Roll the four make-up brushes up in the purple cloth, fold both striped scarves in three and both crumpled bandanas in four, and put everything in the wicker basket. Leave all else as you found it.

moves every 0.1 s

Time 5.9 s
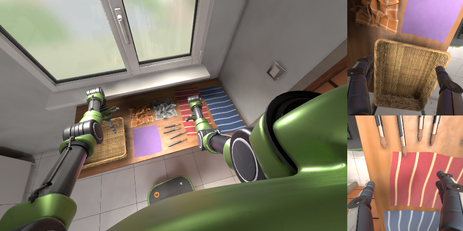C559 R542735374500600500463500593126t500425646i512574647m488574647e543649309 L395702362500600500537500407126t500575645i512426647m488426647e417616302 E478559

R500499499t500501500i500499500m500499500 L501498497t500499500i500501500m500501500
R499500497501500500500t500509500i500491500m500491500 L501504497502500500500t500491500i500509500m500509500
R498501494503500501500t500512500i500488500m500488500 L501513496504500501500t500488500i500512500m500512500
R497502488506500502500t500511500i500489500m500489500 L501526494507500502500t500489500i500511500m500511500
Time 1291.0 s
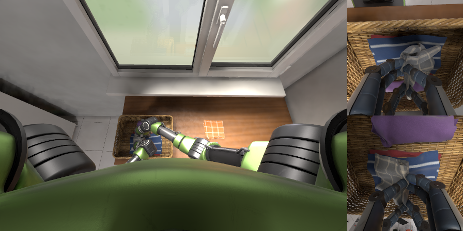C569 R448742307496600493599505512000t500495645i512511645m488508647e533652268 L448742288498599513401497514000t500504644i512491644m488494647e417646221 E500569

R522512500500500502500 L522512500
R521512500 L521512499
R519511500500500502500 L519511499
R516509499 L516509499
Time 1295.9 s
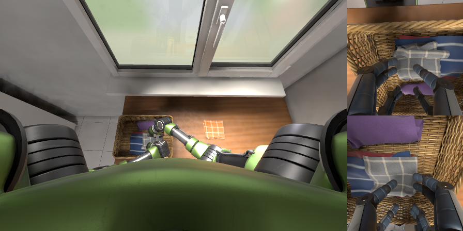C569 R468744308499600493599502512032t500475645i512524646m488524646e546656261 L468744287503599513401501514032t500525646i512476647m488476646e418651237 E500569

hold
hold
hold
hold
R499496500500501500500t500491500i500509500m500509500 L499496499500500499500t500508500i500492500m500491500
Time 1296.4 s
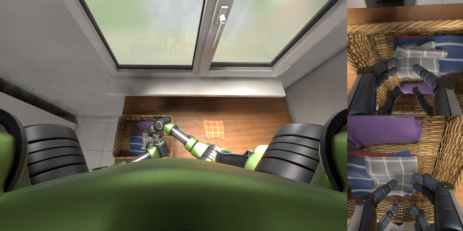C569 R468743308500600493599501512032t500475645i512524646m488524646e546656261 L468743287503599513401501514032t500525646i512476647m488476646e417651237 E500569

R497492501500503499500t500487500i500513500m500513500 L496492500500501498500t500513500i500487500m500487500
R495486503501504498500 L493487500500502497500t500511500
R493482505501506497500 L490482501500503497500
R492479506501506497500 L488479501500503497500
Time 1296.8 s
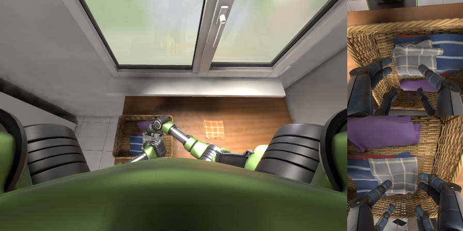C569 R466740309501600494600499508056t500463645i512536646m488536646e545655261 L466740287506599513401504516056t500537646i512464647m488464646e415649233 E500569

R492479506501507497500 L488478501500503497500
R494481505501506497500 L490482500500502497500
R496486504 L492486500
R498491502501502499500
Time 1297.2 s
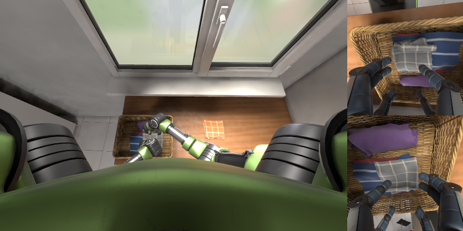C568 R464733311505600495600496501058t500462645i512537646m488536646e544655262 L462733288510599512402508518057t500538646i512463647m488463646e412646226 E500569

hold
hold
hold
hold
L501499499500501500500 B500496501
